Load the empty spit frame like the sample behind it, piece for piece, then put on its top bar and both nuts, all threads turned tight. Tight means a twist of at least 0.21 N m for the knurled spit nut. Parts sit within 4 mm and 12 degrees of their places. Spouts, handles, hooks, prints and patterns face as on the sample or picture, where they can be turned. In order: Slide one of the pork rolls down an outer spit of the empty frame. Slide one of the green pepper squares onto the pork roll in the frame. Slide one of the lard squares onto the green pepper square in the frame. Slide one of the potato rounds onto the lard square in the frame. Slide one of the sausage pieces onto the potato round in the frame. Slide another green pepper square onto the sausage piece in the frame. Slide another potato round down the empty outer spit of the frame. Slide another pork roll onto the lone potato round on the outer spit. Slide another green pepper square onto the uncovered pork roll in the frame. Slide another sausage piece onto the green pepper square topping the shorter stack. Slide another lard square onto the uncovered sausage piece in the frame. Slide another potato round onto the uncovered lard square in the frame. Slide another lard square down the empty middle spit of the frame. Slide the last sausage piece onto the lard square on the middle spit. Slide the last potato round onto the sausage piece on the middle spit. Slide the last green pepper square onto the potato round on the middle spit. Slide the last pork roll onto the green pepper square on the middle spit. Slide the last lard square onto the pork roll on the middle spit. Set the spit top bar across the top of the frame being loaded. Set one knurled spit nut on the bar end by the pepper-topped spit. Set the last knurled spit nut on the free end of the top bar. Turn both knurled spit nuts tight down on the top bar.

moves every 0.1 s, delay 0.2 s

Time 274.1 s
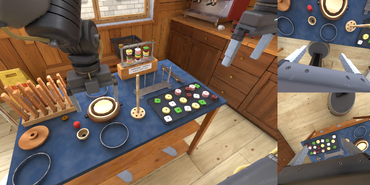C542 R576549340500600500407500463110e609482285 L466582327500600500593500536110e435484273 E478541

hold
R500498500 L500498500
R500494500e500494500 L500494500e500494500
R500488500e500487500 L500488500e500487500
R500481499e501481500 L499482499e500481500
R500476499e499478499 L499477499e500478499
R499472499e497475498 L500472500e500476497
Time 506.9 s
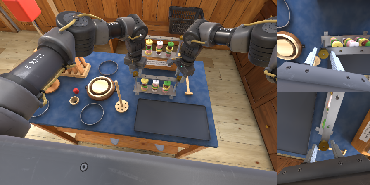C558 R559654368500600499466501594045e587557322 L496654377500600500600500492044e454563340 E507558

L499500500500487500500
hold
R500500500500500500471
hold
hold
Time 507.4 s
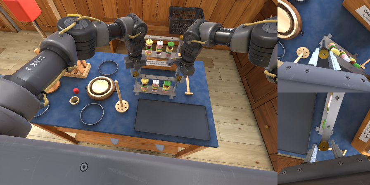C558 R559654368500600499466501594045e587557322 L496654377499600500597501523031e454565339 E507558

hold
hold
hold
R500500500500504500500 L501500500500504499500e499496501
R500500500500523500500 L501500500500523499500e499492501
R500500500501544500500 L501500500500544500500
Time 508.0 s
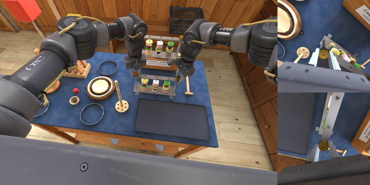C558 R559654368500600499466501594030e587557322 L496654377500600500597501522031e454565339 E507558

R500500500501555500500 L501500500501555500500
R500500500500557500500 L501500500500558500500
R500500500500558500500e502504498 L500500500500558500500
R500500500501557500500e501498500 L500500500500557500500e503485501
R500500500500558500500 L500500500500558500500
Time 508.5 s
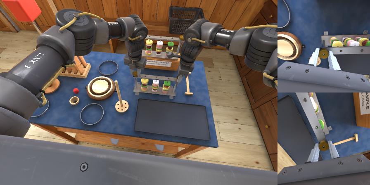C558 R559654368500600499546501589030e589561321 L496654377500600500582500443030e454560340 E507558

R500500500500558500500e501501500 L500500501500558500500
R501500500500558499500e500497499 L500500501500558500500
R501500500500557499500e500498500 L500500501500557500500e502498500
R501500500500557499500e500500500 L500500501500557500500
R501500500500558499500e500500500 L500500501500557500500e499502500
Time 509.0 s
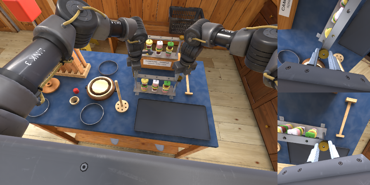C558 R559654368499600500600501505030e589561321 L496654377500600500492500400030e456554340 E507558

R501500500500558499500e499500500 L500500501500557500500
R501500500500558499500e499500500 L500500501500557500500e499502500
R501500500500558499500e499500500 L500500501500558500500e500502500
R501500500499557499500e498500500 L500500501500557500500e501502500
R501500500499558500500e499499500 L500500501500557500500e501501500
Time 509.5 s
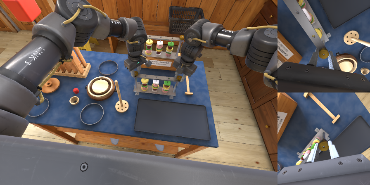C558 R559654368500600500555501416030e589561321 L496654377500600500410500456030e456554340 E507558

R501500500500558500500e500500500 L500500501500558500500e500501501
R501500500499558500500e499500500 L500500501500559500500e501500501
R501500500499558500500e499500500 L501500501500558500500e502501500
R501500500500559500500e499499500 L501500501500558500500e500501501
R501500499499558500500e499499500 L501500501500558500500e501500500
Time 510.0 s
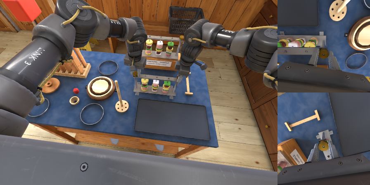C558 R559654368500600500456500410030e589562321 L496654377500600500416500555030e456554340 E507558

R501500499499558500500e499500500 L501500501500558500500e501500500
R501500499500558500500e500500500 L501500501500557500500e500501500
R501500499500559500500 L501500501500558500500e501500499
R501500499500554500500e501506500 L501500501500554500500
R501500499500535500500 L501500501500535500500
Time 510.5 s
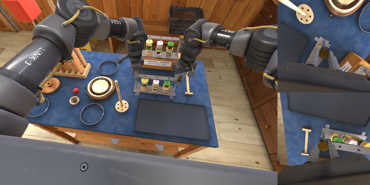C558 R559654368500600500400500493030e589562321 L496654377500600500504500600030e456554340 E507558

L501500501500513500500
hold
L501500501500500500500
hold
R500500499500500500510 L501500501500500500510
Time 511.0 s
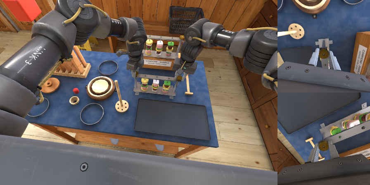C558 R559653368500600500406500533030e590563321 L496653377500600500545500589030e457552340 E507558

hold
hold
L500500499500499500500
R500499500500487500500 L499500499500487500500
R499499500500465500500 L499500500500465500500
R499499500500449500500 L500500500500449500500
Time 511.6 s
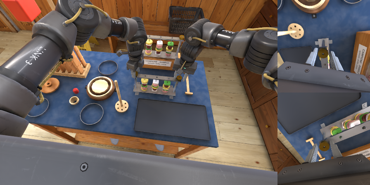C558 R559654368500600500405500532040e589562321 L496653377500600500543500590040e456552340 E507558

R500500500499443500500e495487502 L500500500500443500500
R501500500499443500500 L500500500500443500500
R500500500500442500500 L500500500500442500500
R499500500500442500500e495486502 L500500499500442500500
R500500499500443500500 L500500499500443500500e496511499
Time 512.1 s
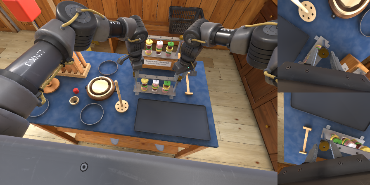C558 R559654368500600499417500444040e588557322 L496654377500600500454500589040e454559340 E507558

R500499499500443500500e496488501 L499500500500443500500e500505500
R500498500500442500500 L499499501500442501500e502500498
R500502499500442500500e499500500 L500501499500442501500e501502499
R501500500500443500500e502502500 L501500500500443500500e500500500
R501499500500443500500e502502500 L501499500500442500500e500499500
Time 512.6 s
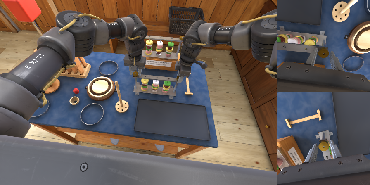C558 R559654368500600500507500400040e586552322 L496654377500600500400500505040e454562340 E507558

R500500500500442500500e500500500 L500500500500442500500e500500500
R499500500500442500500e499500500 L500500499500443500500e500500501
R499500500500443500500e500500500 L500500500500443500500e499500499
R500499500500443500500e500500500 L500500500500443500500e501500501
R501500500500442500500e500499500 L499500500500442500500e499501501
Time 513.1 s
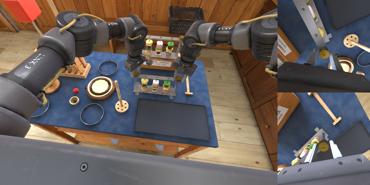C558 R559654368500600500589500455040e586552322 L496654377500600500444500417040e454562340 E507558

R501500500500442500500e500499500 L500500499500442500500e500500501
R500500500500443500500e500501500 L500500499500443500500e501500501
R499499500500442500500e500500500 L500499500500442500500e501500500
R500500499499443500500e499499500 L500500500500442500500e500501499
R500500499499443500500e500500500 L500500500500443500500e500500499
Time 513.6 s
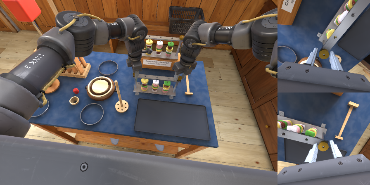C558 R559654368500600500584500554040e586552322 L496654377500600500544500410040e454563340 E507558

R500500500500442500500e501501500 L500500499500442500500e500499500
R500500500500442500500e501502500 L500499500500443500500
R500500500500442500500 L500499500500442500500
R500500500500455500500 L500500500500454500500
R499499500500476500500 L500500500500476500500
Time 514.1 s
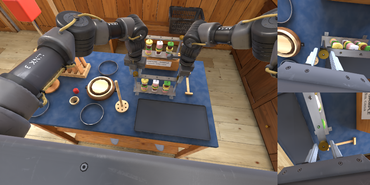C558 R559654368500600500496500600040e585552322 L496654377500600500600500491040e454564339 E507558

hold
hold
R501500499500501500476 L500500499500501500476
hold
R500500500
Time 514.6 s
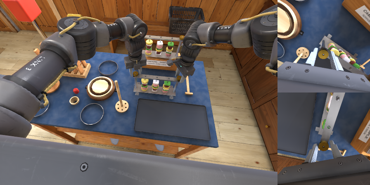C558 R559654368500600500465500594040e585550323 L496654377500600500597500523040e454566339 E507558

hold
hold
hold
R500500499500512500500 L501499500500512499500
R500500499500534500500 L501499500500534499500e500490502
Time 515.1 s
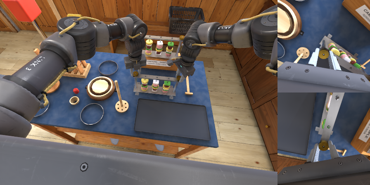C558 R559654368500600500466500594031e585550323 L496654377499600500597501523031e454566339 E507558

R500500500500551500500 L501499500500551500500
R500500500500557501500 L501499500500557500500
R500500500500558501500 L501499500500558500500
R500500500500558500500 L500499500500558500500
R500500500500558500500 L500499500500558500500e503485501
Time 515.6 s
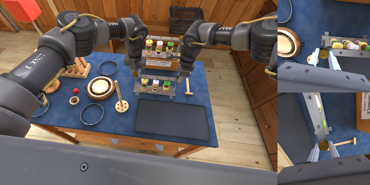C558 R559654368500600500537500593031e588556322 L496654377500600500588500453031e454561340 E507558

R500500500500558500500 L500499500500558500500
R500500500500558500500e501509500 L500499500500558500500
R500500500500558500500 L500499501500558500500e503492500
R500500501500557500500e500502500 L500499501500557500500e502498500
R501500501500558500500e499498500 L500499501500557500500e499500501
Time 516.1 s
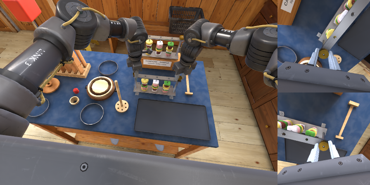C558 R559654368500600500599500515031e589562321 L496654377500600500503500400031e456554340 E507558

R501500501500558500500e500499500 L500499501500557500500e499499500
R501500501500558500500e501500499 L500499501500558500500e499500501
R501500500500558499500e500501499 L500499501500559500500
R501500500500558499500e500500500 L500499501500558500500e501500500
R501500500500557500500e500498501 L500499501500557500500e500501501
